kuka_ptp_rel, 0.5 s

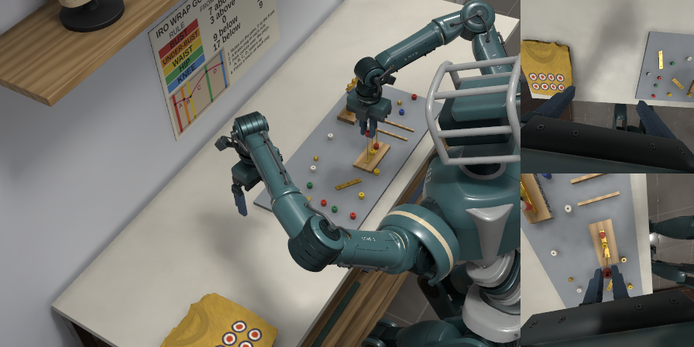R joints 129 28 -117 106 -59 76 -33, 413 -98 943, 1 0 -100, -99 -16 -1, 16. L joints -15 130 34 96 131 -98 26, 390 342 1087, 0 0 -100, 0 -100 0, 110. Torso joints 265. Base. Camera -439 1055 2289, 52 -46 -72, -73 -68 -10

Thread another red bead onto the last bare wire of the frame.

R: PTP_REL {A1 -6.16, A2 -1.43, A3 -5.44, A4 3.18, A5 -7.46, A6 -9.19, A7 3.45}
R: GRIP(0.2)
L: PTP_REL {A1 -0.01, A2 0.11, A3 0.06, A4 -0.14, A5 0.08, A6 -0.10, A7 -0.03}
SET_torso({t1 -0.8})
